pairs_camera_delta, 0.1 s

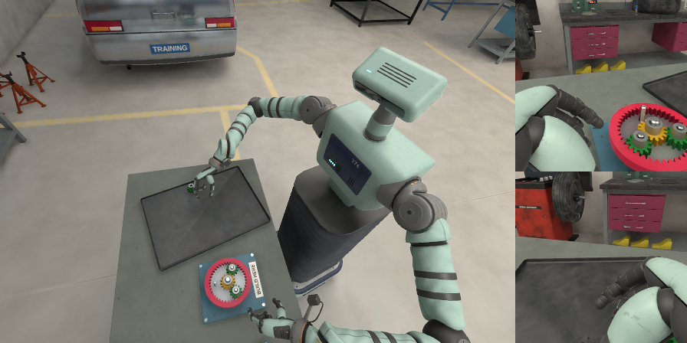R -208 92 920, 5 99 10, -99 6 -15, 21, tips 12 16 104, 12 63 105, 6 36 62. L 14 368 644, -30 -8 95, 94 -22 28, 40, tips 12 -3 104, 13 -75 106, 5 -36 62. Base. Camera 878, 8 -63 -77

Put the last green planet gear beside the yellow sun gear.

R: position x=-22 y=-31 z=+32 rotation rx=-0.5 ry=+3.0 rz=+4.0 grip=+1 thumb thumb_x=+0 thumb_y=+0 thumb_z=+0 index index_x=+0 index_y=+0 index_z=+0 middle middle_x=+0 middle_y=+0 middle_z=+0 | L: position x=+0 y=+0 z=+0 grip=+1 thumb thumb_x=+0 thumb_y=-1 thumb_z=+0 index index_x=-1 index_y=-1 index_z=+0 middle middle_x=+0 middle_y=+0 middle_z=+0 | base forward=+0 left=+0 turn_left=+0.0
